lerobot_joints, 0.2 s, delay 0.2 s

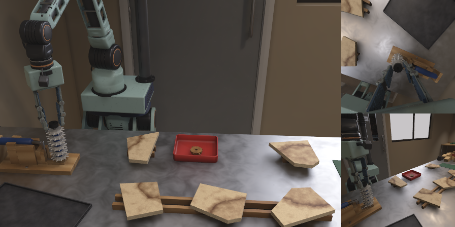R joints 12 13 7 102 -2 65 -44, 477 -44 175, 1 -1 -100, 65 -76 1, 38. Torso joints 301. Camera 1420 468 743, -87 -13 -48, -14 99 -2
{"j1.pos": 11.8, "j2.pos": 13.0, "j3.pos": 7.5, "j4.pos": 101.6, "j5.pos": -2.2, "j6.pos": 64.9, "j7.pos": -44.3, "grip.pos": 27, "t1.pos": 301.1}

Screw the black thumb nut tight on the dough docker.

{"j1.pos": 17.9, "j2.pos": 13.6, "j3.pos": 14.7, "j4.pos": 101.4, "j5.pos": -4.2, "j6.pos": 65.2, "j7.pos": -91.7, "grip.pos": 27, "t1.pos": 301.5}
